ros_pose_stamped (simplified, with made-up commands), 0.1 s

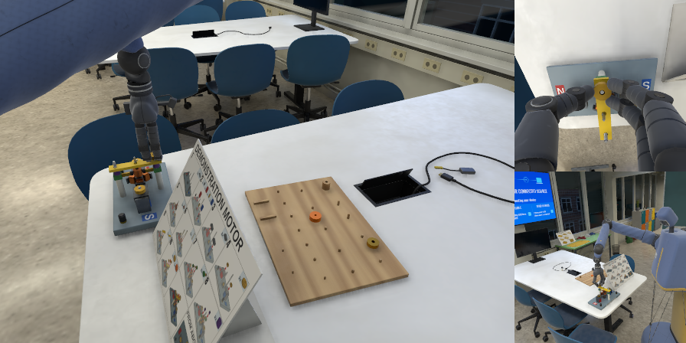R 699 -20 151, 1 0 -100, -74 -67 -1, 18, tips 0 -21 176, 15 20 177, -15 20 178. Base. Camera 123 -710 650, 71 42 -56, 51 -86 -1
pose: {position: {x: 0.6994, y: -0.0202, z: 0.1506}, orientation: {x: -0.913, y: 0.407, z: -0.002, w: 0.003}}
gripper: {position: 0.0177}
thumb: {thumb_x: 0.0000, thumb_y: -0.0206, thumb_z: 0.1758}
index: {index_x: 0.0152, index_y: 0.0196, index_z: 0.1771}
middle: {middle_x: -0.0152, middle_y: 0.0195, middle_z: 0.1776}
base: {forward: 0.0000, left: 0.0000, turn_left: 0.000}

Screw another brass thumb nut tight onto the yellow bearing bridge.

pose: {position: {x: 0.6996, y: -0.0223, z: 0.1493}, orientation: {x: -0.811, y: 0.585, z: -0.002, w: 0.003}}
gripper: {position: 0.0030}
thumb: {thumb_x: 0.0000, thumb_y: -0.0016, thumb_z: 0.1677}
index: {index_x: 0.0152, index_y: 0.0063, index_z: 0.1724}
middle: {middle_x: -0.0152, middle_y: 0.0060, middle_z: 0.1726}
base: {forward: 0.0000, left: -0.0001, turn_left: 0.000}
